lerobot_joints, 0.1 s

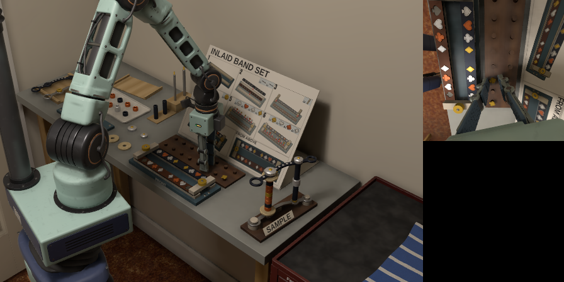R joints -32 33 -22 119 22 32 56, 439 98 37, 1 0 -100, 87 49 0, 26. Torso joints 396. Base. Camera -340 -1125 1093, 45 69 -56, 84 -54 0
{"j1.pos": -32.0, "j2.pos": 32.7, "j3.pos": -21.6, "j4.pos": 119.0, "j5.pos": 21.6, "j6.pos": 31.7, "j7.pos": 55.9, "grip.pos": 19, "t1.pos": 396.1, "forward.pos": 0.0, "left.pos": 0.0, "turn_left.pos": 0.0}

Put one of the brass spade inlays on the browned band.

{"j1.pos": -32.0, "j2.pos": 32.7, "j3.pos": -21.6, "j4.pos": 119.0, "j5.pos": 21.7, "j6.pos": 31.7, "j7.pos": 55.9, "grip.pos": 10, "t1.pos": 396.1, "forward.pos": 0.0, "left.pos": 0.1, "turn_left.pos": 0.0}
